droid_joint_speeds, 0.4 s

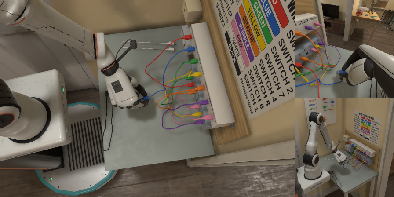R joints -24 16 140 125 -53 23, 496 4 128, 47 1 -88, -9 -99 -6, 0, tips 20 51 177, 22 82 178, 9 64 90, -15 60 80, -31 59 73. Torso joints 556. Camera 451 -270 920, 7 32 -95, 97 -24 -1

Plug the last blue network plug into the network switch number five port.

[-0.16, 0.81, -0.15, -0.61, -0.21, 1.42, 1.00, 0.002, 0.003, 0.000, 0.000, 0.000, 0.000, 0.000, 0.000, 0.000, 0.000, 0.000, 0.000, 0.000, 0.000, 0.000, 0.000]
